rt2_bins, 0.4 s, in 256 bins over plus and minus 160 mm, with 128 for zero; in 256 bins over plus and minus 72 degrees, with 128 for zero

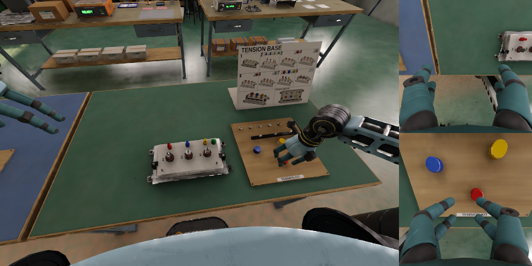R 315 -365 67, 0 1 -100, 1 -100 -1, 36, tips 19 -26 131, 19 26 131, -19 26 131, -19 -26 131. L 378 361 311, 0 0 -100, 0 -100 0, 112, tips 19 66 131, 19 -66 131, -19 -66 131, -19 66 131. Base. Camera 124 -10 568, 58 -8 -81, -13 -99 0

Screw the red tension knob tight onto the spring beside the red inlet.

0 126 118 117 128 128 128 173 128 128 128 128 128 128 128 128 128 128 128 128 128 128 128 128 128 128 0 128 128 128 128 128 128 128 128 128 128 128 128 128 128 128
